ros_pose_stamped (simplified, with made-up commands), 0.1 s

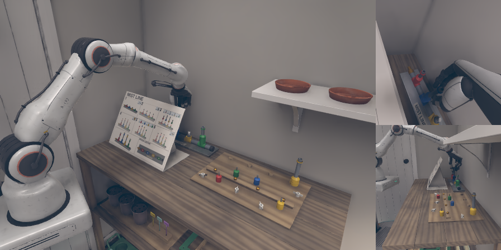R 749 291 151, -1 0 -100, 64 77 0, 22, tips 21 45 177, 33 88 178, 9 88 178, -14 57 94, -30 56 85. Base. Camera 110 -727 639, 52 74 -41, 82 -57 2
pose: {position: {x: 0.7489, y: 0.2910, z: 0.1508}, orientation: {x: -0.342, y: -0.940, z: 0.000, w: 0.004}}
gripper: {position: 0.0216}
thumb: {thumb_x: 0.0212, thumb_y: 0.0450, thumb_z: 0.1765}
index: {index_x: 0.0335, index_y: 0.0879, index_z: 0.1777}
middle: {middle_x: 0.0090, middle_y: 0.0879, middle_z: 0.1776}
ring: {ring_x: -0.0142, ring_y: 0.0569, ring_z: 0.0937}
little: {little_x: -0.0302, little_y: 0.0556, little_z: 0.0846}
base: {forward: 0.0000, left: 0.0000, turn_left: 0.000}

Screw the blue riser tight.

pose: {position: {x: 0.7486, y: 0.2915, z: 0.1508}, orientation: {x: -0.350, y: -0.937, z: 0.001, w: 0.004}}
gripper: {position: 0.0127}
thumb: {thumb_x: 0.0212, thumb_y: 0.0494, thumb_z: 0.1765}
index: {index_x: 0.0335, index_y: 0.0845, index_z: 0.1777}
middle: {middle_x: 0.0090, middle_y: 0.0831, middle_z: 0.1777}
ring: {ring_x: -0.0144, ring_y: 0.0574, ring_z: 0.0928}
little: {little_x: -0.0297, little_y: 0.0556, little_z: 0.0848}
base: {forward: 0.0000, left: -0.0001, turn_left: 0.000}
